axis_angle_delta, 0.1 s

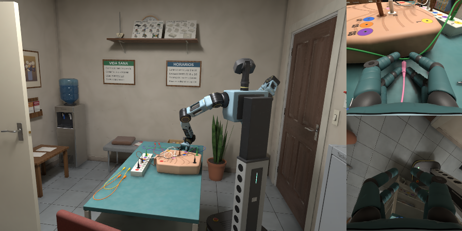R 372 -321 191, -2 -10 -99, -100 0 2, 24, tips 18 -20 131, 19 20 131, -19 20 131, -19 -20 131. L 257 431 27, -57 71 -43, 78 63 0, 17, tips 19 17 131, 19 -16 131, -19 -12 131, -19 11 131. Base. Camera -1341 1139 693, 91 -36 -19, -37 -93 2

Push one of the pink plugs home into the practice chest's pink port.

right position: 0.0 0.0 0.0; rotation: -0.64 0.77 0.03 0.1; gripper: 2.3; index: 0.0 0.0 0.0; middle: 0.0 0.0 0.0; ring: 0.0 0.0 0.0
left position: -0.1 0.1 1.4; rotation: -0.88 -0.47 -0.02 0.3; gripper: 1.7; thumb: 0.0 0.0 0.0; index: 0.0 0.0 0.0; middle: 0.0 1.5 -0.7; ring: 0.0 -1.4 -0.6
base: 0.0 0.0 0.0
